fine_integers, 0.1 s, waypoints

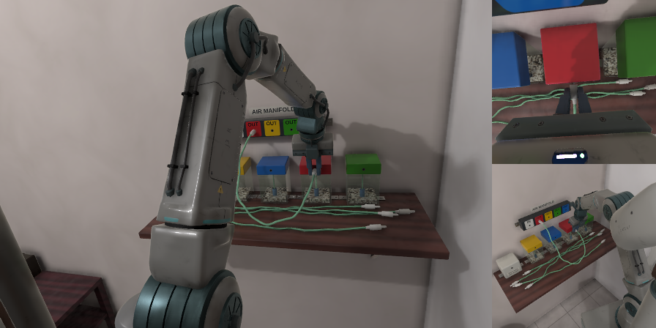R 641 86 128, 29 11 -95, 36 -93 0, 13. Camera -108 -260 459, 73 59 -33, 59 -80 -12
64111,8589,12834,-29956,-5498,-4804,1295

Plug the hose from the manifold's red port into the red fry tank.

65483,9123,12834,-29850,-5488,-5304,0
